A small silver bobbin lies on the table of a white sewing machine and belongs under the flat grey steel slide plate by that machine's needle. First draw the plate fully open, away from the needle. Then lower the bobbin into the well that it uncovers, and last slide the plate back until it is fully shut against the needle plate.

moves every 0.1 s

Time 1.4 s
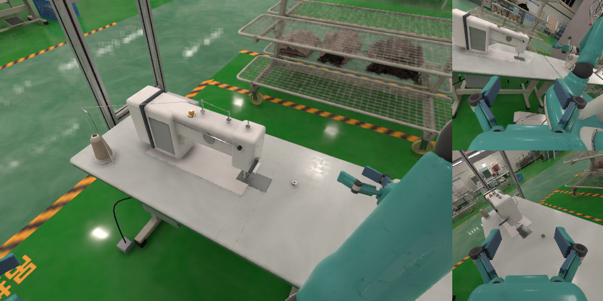C545 R579613347449521583584534543096e568541294 L419604286574513566566467432096e412551205

R500499500500500500460 L500499500
R498501501500499499460
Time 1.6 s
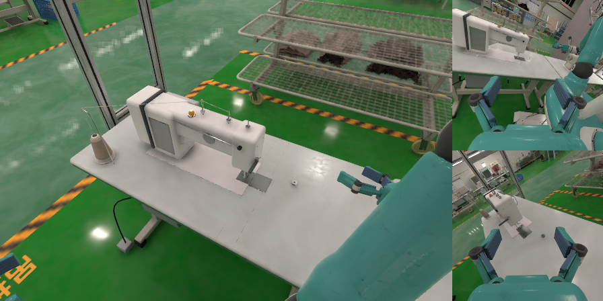C545 R579613347449521583584533543096e568541294 L419604286574513566566467432096e412551205

R495505504499498497460
R490511509497496494500
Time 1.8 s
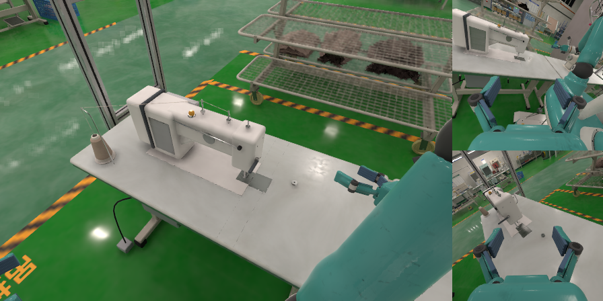C545 R578614348448523583584532544090e568541294 L419604286574513566566467432096e412551205

R485518514495493490460
R480524518494491488460
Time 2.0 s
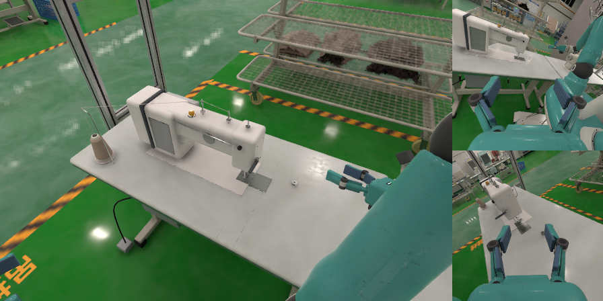C545 R573620352445532578584526548057e567541295 L419604286574513566566467432096e412551205

R478527520494490486460
R478527520493489485460
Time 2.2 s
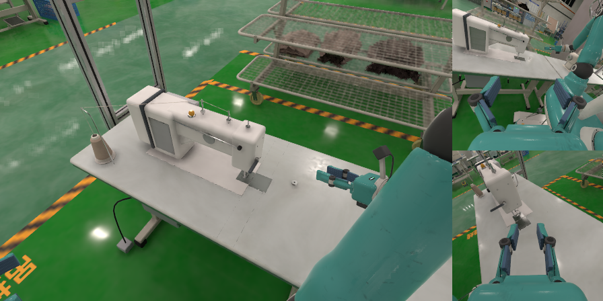C545 R568626356443541571582520554028e567541297 L419604286574513566566467432096e412551205

R478527520493489485465
R477527520493490486500
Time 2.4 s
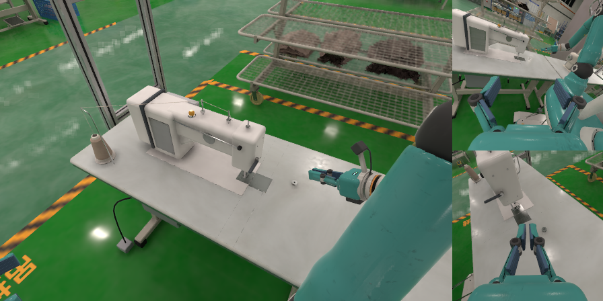C545 R563632361442551564579514559000e566542299 L419604286574513566566467432096e412551205

R477528520493490485500
R478528520493490485500
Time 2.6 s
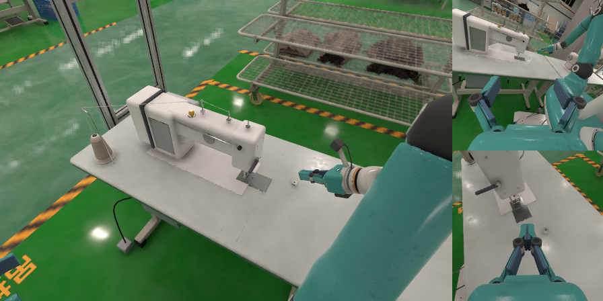C545 R558639366444560557576509565000e566543302 L419604286574513566566467432096e412551205

R478527520494490486500
R479526520494490486500
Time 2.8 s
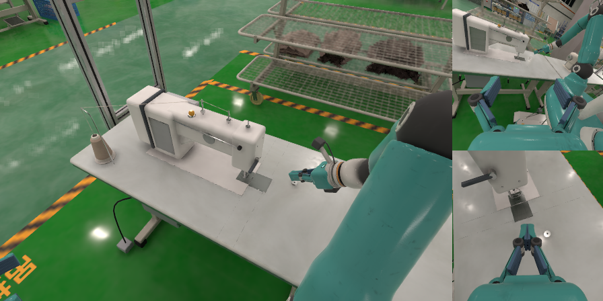C545 R555643369446566551572506569000e565544305 L419604286574513566566467432096e412551205

R480524518494490487500
R485518514495493490500
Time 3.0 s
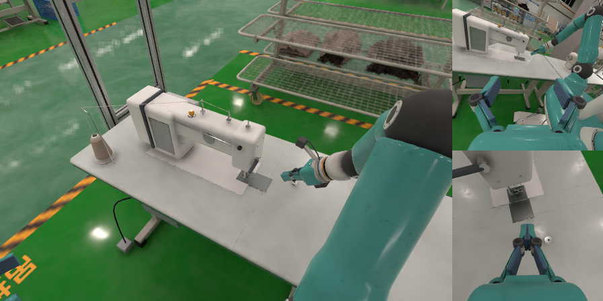C545 R549650374450575542566502575000e564547310 L419604286574513566566467432096e412551205

R491511509497496493500
R495505504499498496500
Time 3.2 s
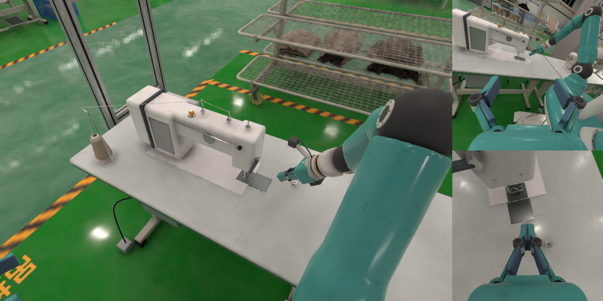C545 R548652375452578540564501576000e564548312 L419604286574513566566467432096e412551205

R498501502
hold
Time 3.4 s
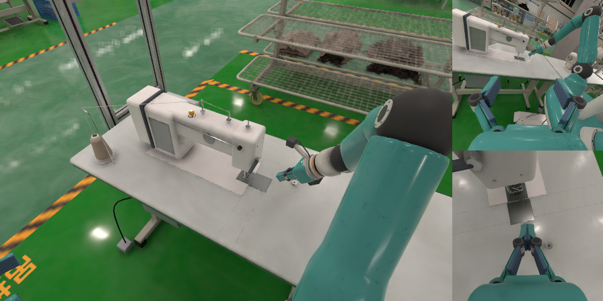C545 R547653376453579539564500577000e563548313 L419604286574513566566467432096e412551205

R500499500500500500500
hold
